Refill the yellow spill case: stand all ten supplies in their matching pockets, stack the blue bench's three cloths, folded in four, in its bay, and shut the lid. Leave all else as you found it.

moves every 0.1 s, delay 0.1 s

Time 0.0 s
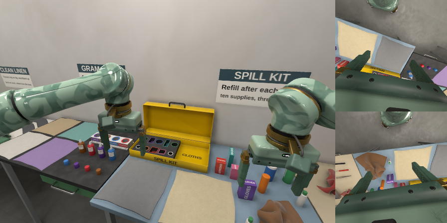C523 R559578315500600501402500519110e614528267 L466575343500600500402501519110e405534306 E512523

hold
R500500499 E491510
E470534
L500499499 E444563
E427582
E429580
E450556
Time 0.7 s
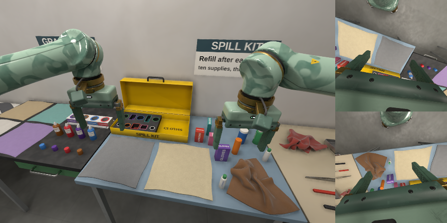C537 R538573328500600501400500497110e602522293 L440569335501600500400501497110e389528285 E499537

hold
hold
hold
hold
hold
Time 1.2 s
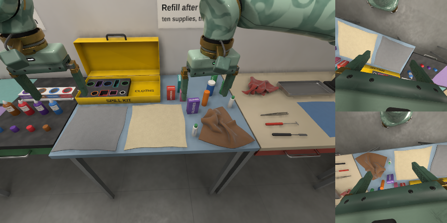C546 R525569334500600501401500484110e592519307 L427566327501600500401501484110e383525271 E491546

hold
E500501
E500516
E500543
E500571
E500584
E500575
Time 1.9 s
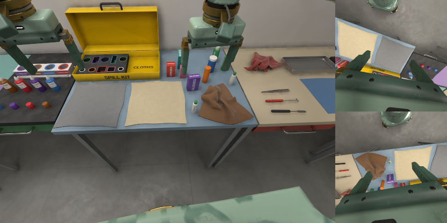C559 R525565337500600501401500484110e592515310 L427561331501600500401501484110e383520275 E491559

hold
hold
hold
hold
hold
hold
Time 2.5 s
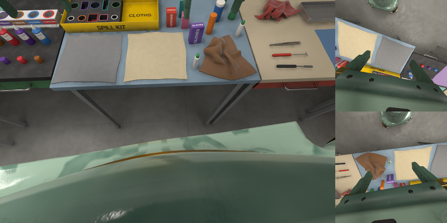C569 R525562340500600501401500484110e592512313 L427558334501600500401501484110e383518278 E491569

hold
R501505502501500500495
R501512506503500500486
R502520510505500501500
R503526512506500501486
R504533515507500501500
R504537517508500501486
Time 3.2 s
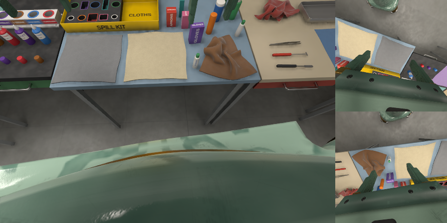C569 R526572345499600508401500484082e594518314 L427558334501600500401501484110e383518278 E491569

R504540519509500502500
R504541520509500502487
R504541518508500501500
R503541514507500501500
R502538509505500501500
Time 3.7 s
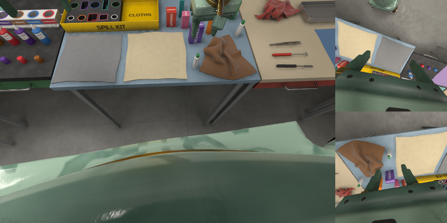C569 R528594354497598521401501484055e595531315 L427558334501600500401501484110e383518278 E491569

R502534506504500501496
R501530503
R500525501
R500519500
R500515499
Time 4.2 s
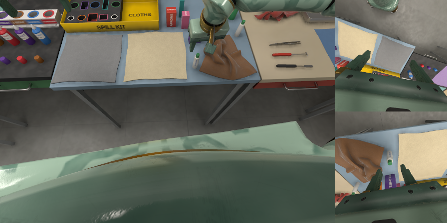C569 R528610357496597526401500484051e594539315 L427558334501600500401501484110e383518278 E491569

R500508499
hold
hold
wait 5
R501505500500500500496
R501512500500500500492
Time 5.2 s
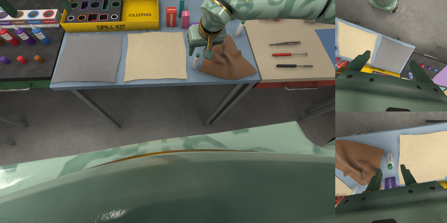C569 R528613357496597526401500484051e594540315 L427558334501600500401501484110e383518278 E491569

R501518501
R501520501500500500497
R501517501
R501514500
R501507500
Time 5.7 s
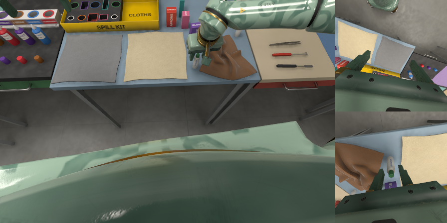C569 R529622357496597526401500484040e593545315 L427558334501600500401501484110e383518278 E491569

hold
hold
hold
R500500500500500500494
hold
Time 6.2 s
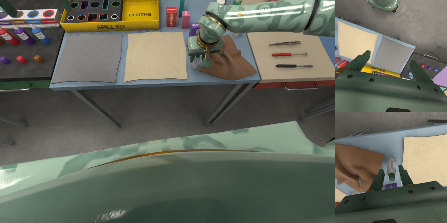C569 R529624357496597526401500484034e593546315 L427558334501600500401501484110e383518278 E491569

R500500499500500500494
R500499499
R500499499500500500494
hold
R500499500500500500494
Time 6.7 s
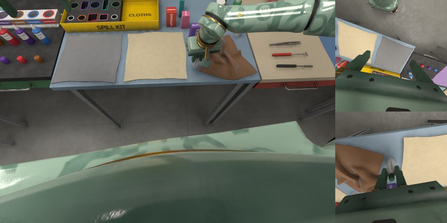C569 R529624357496597526401500484022e593546315 L427558334501600500401501484110e383518278 E491569

hold
hold
hold
R500500499500500500494
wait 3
R500491500
R500481500
R500474500500502500500
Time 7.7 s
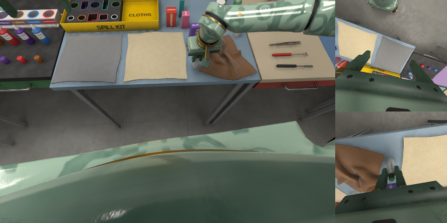C569 R529621357496597526401500484021e593544315 L427558334501600500401501484110e383518278 E491569

R500472500500504500500
R499474500500508500500
R499478500500512500500
R499482500500514500500
R499485501500516499500e494497503
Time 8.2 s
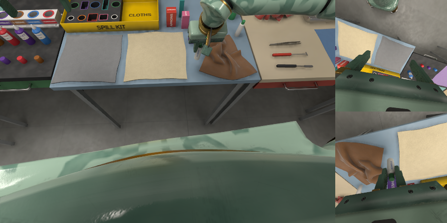C569 R528609357499597526400500498021e593537315 L427558334501600500401501484110e383518278 E491569

R498487501500517499500e492498504
R498488500500517500500
R498487501500517500500
R499487501500517500500
R499487500500517500500
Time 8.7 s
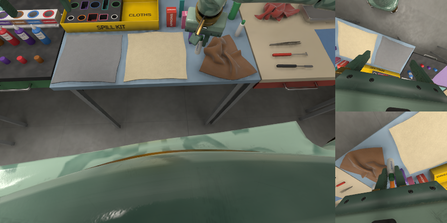C569 R528602358507597525404500528021e589535317 L427558334501600500401501484110e383518278 E491569

R499488500500515500500
R499490500500513499500
R499491500500511499500
R499493500500509500500
R499494500500507500500
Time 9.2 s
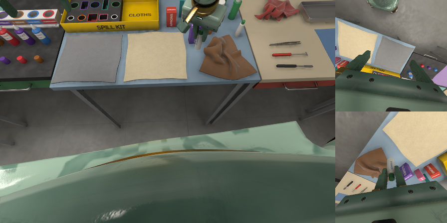C569 R527596358514597522414500551021e586532319 L427558334501600500401501484110e383518278 E491569

R500496499500504500500
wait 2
R500500500
hold
B501500502
B504501506
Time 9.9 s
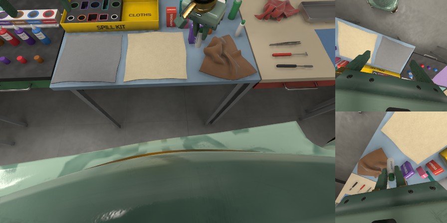C569 R527595358514597521417500555021e585532319 L427558334501600500401501484110e383518277 E491569

B507502511
B509503515
B511503520
B514504524
B516504528
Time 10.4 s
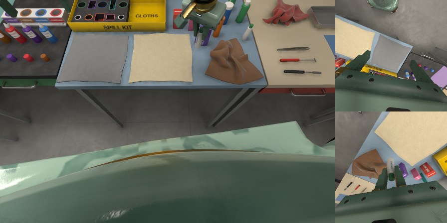C569 R527595358514597522417500555021e584532321 L427558334501600500401501484110e382518277 E491569

B518505531
B520506534
B522506537
B523507540
B525507542
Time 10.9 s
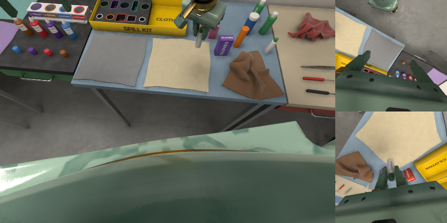C569 R527595358514597522417500555021e583532322 L427558334501600500401501484110e381518277 E491569

B526507543
B526508545
B526508545
B526508545
B526508545
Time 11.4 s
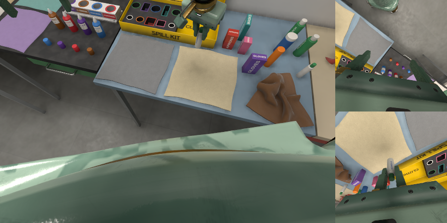C569 R527595358514597521417500555021e585532319 L427558334501600500401501484110e383518278 E491569

B526508544
B525507543
B524507541
B523507539
B521506536
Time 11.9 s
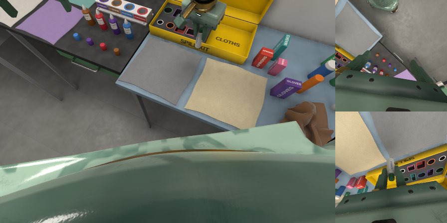C569 R527595358514597521417500555021e583532321 L427558334501600500401501484110e381518277 E491569

B519505533
B518505530
B516504526
B513504522
B510503518
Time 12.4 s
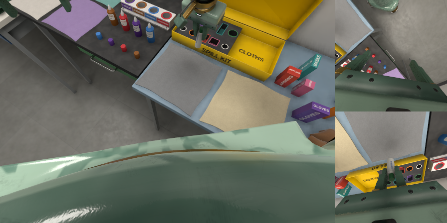C569 R527596358515597521417500555021e584532320 L427558334501600500401501484110e382518277 E491569

B508502514
B506501509
hold
hold
hold
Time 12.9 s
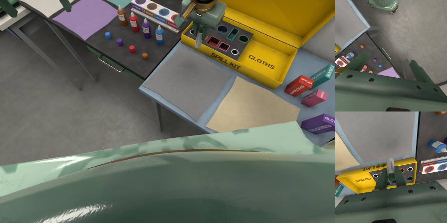C569 R527596358515597521417500555021e585532319 L427559334501600500401501484110e383518277 E491569

hold
hold
hold
E488488
E463463
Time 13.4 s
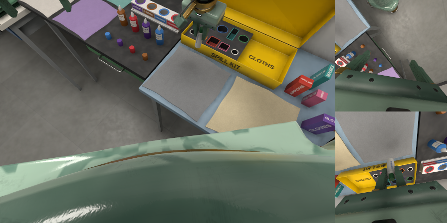C569 R527596358514597521417500555021e585532319 L427558334501600500401501484110e383518277 E491569

E434434
E417417
E422422
E447447
hold
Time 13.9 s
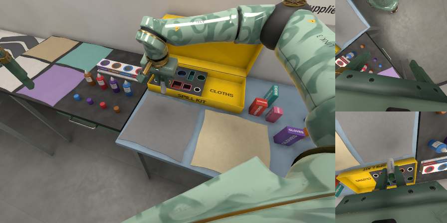C549 R485601355507597525403500524021e553538337 L398564299501600500412501452110e375524231 E472549

hold
hold
hold
hold
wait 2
B503499500
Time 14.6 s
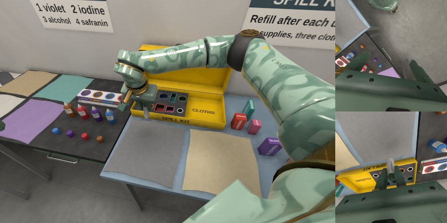C546 R477603353505597525402500518021e546539339 L394566292501600500415501447110e376525223 E469546

B507496500
B512493500
B517490500
B520488500
B522487500
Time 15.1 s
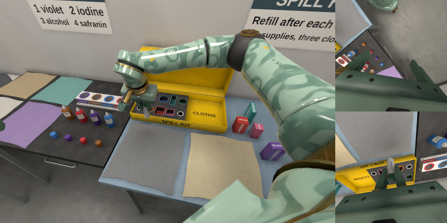C546 R477603353505597525402500518021e546539339 L394566292501600500415501447110e376525223 E469546

B522487500
B521488500
B520489500
B517490500
B512493500
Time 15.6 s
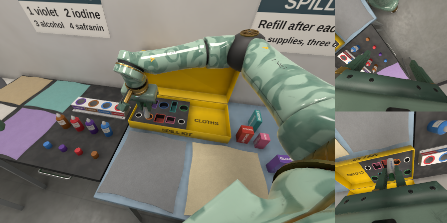C546 R477603353505597525402500518021e546539339 L395566291501600500415501447110e376525222 E469546

B507496500
hold
hold
hold
hold
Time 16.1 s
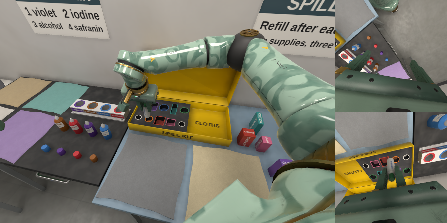C546 R477603353505597525402500518021e546539340 L394565292501600500415501447110e376525223 E469546

R497502504
R493505508
R489508513
R485510518
R481513523
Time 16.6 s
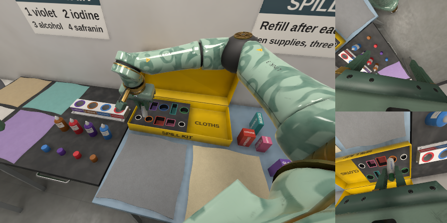C546 R473606359505597525402501519021e541541339 L394566292501600500415501447110e376525223 E469546

R478516526
R480518523
R484518518501500501500
R490519512
R495518507
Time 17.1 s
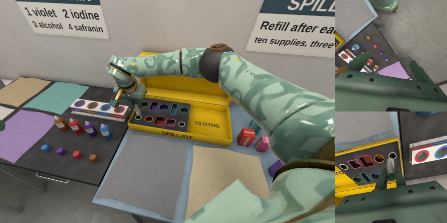C546 R464616369505597525402501519021e529547336 L395566292501600500415501447110e376525223 E469546

R498516503
R499512501
R499507499
hold
hold
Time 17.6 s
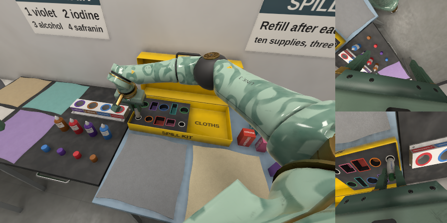C546 R463621370505597526402500519021e527551335 L395566292501600500415501447110e376525223 E469546

R501499500
hold
hold
R500502499
R501505499
R501507499
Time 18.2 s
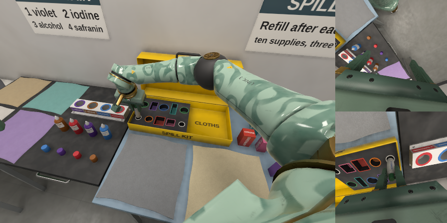C546 R463622370505597525402500519021e527551335 L394566292501600500415501447110e376525223 E469546

R501506499
R500506499
R500506500
R500506500
R500506500
